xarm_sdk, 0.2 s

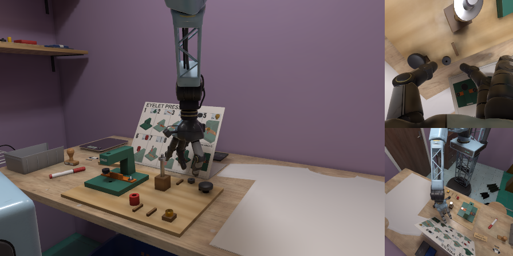R 794 346 74, 0 0 -100, 26 97 0, 52, tips 0 -39 175, 30 116 164, 0 37 178, -30 124 157. Base. Camera 140 -244 405, 73 65 -21, 66 -75 0
arm.set_servo_cartesian([793.5, 345.8, 74.3, -179.9, 0.0, 164.9])
arm.set_gripper_position(291)
arm.move_thumb(0.0, -38.8, 175.4)
arm.move_index(30.3, 116.3, 164.2)
arm.move_middle(0.0, 36.6, 178.4)
arm.move_ring(-30.3, 124.5, 157.0)
base.move(0.0, 0.0, 0.0)

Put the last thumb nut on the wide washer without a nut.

arm.set_servo_cartesian([794.0, 340.9, 66.0, -180.1, 0.0, 164.9])
arm.set_gripper_position(292)
arm.move_thumb(0.0, -38.8, 175.3)
arm.move_index(30.3, 121.8, 159.7)
arm.move_middle(0.0, 36.6, 178.5)
arm.move_ring(-30.3, 124.1, 157.3)
